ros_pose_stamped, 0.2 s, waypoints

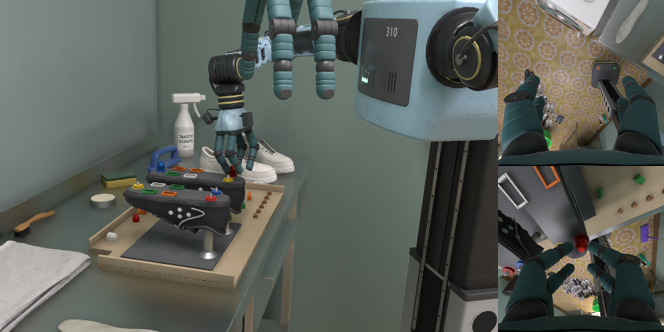R 330 -240 1081, -11 14 -98, -79 -62 0, 20, tips 18 -18 131, 19 18 131, -19 17 131, -19 -18 131. L 430 388 1361, 0 0 -100, 0 -100 0, 112, tips 19 66 131, 19 -66 131, -19 -66 131, -19 66 131. Base. Camera 574 853 1413, -23 -93 -28, -97 23 3
right_pose: {position: {x: 0.3299, y: -0.2395, z: 1.0813}, orientation: {x: -0.896, y: 0.436, z: 0.079, w: 0.038}}
right_gripper: {position: 0.0197}
right_thumb: {thumb_x: 0.0182, thumb_y: -0.0183, thumb_z: 0.1314}
right_index: {index_x: 0.0186, index_y: 0.0176, index_z: 0.1307}
right_middle: {middle_x: -0.0186, middle_y: 0.0175, middle_z: 0.1308}
right_ring: {ring_x: -0.0186, ring_y: -0.0179, ring_z: 0.1307}
left_pose: {position: {x: 0.4301, y: 0.3883, z: 1.3614}, orientation: {x: 1.000, y: 0.001, z: -0.001, w: 0.000}}
left_gripper: {position: 0.1117}
left_thumb: {thumb_x: 0.0186, thumb_y: 0.0661, thumb_z: 0.1310}
left_index: {index_x: 0.0186, index_y: -0.0661, index_z: 0.1310}
left_middle: {middle_x: -0.0186, middle_y: -0.0661, middle_z: 0.1310}
left_ring: {ring_x: -0.0186, ring_y: 0.0661, ring_z: 0.1310}
base: {forward: 0.0000, left: 0.0000, turn_left: 0.000}

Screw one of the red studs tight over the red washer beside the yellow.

right_pose: {position: {x: 0.3302, y: -0.2394, z: 1.0811}, orientation: {x: -0.895, y: 0.436, z: 0.079, w: 0.038}}
right_gripper: {position: 0.0093}
right_thumb: {thumb_x: 0.0182, thumb_y: -0.0123, thumb_z: 0.1304}
right_index: {index_x: 0.0186, index_y: 0.0136, index_z: 0.1307}
right_middle: {middle_x: -0.0186, middle_y: 0.0135, middle_z: 0.1308}
right_ring: {ring_x: -0.0186, ring_y: -0.0139, ring_z: 0.1307}
left_pose: {position: {x: 0.4296, y: 0.3878, z: 1.3616}, orientation: {x: 1.000, y: 0.001, z: 0.000, w: 0.000}}
base: {forward: -0.0001, left: -0.0001, turn_left: 0.000}
